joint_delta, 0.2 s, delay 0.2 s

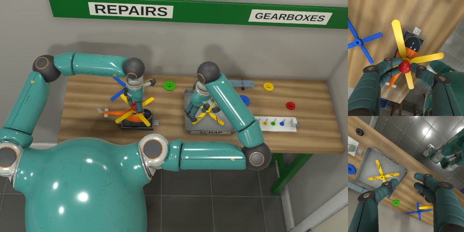R joints 136 132 -66 131 126 -114 -86, 263 -402 194, 0 0 -100, -54 84 0, 34, tips 0 -26 146, 12 25 147, -12 25 147. L joints 138 14 -68 86 -76 97 -57, 349 -175 121, 0 0 -100, -94 -34 0, 17, tips 0 17 144, 12 -16 145, -12 -18 146. Torso joints 322. Base. Camera -440 -170 1342, 51 -10 -85, -9 -99 7

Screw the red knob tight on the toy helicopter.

R500499500500500500500501t500499500i500500500m500501500 L470491534507468531007485t500475487i500518492m500524489 B500500500
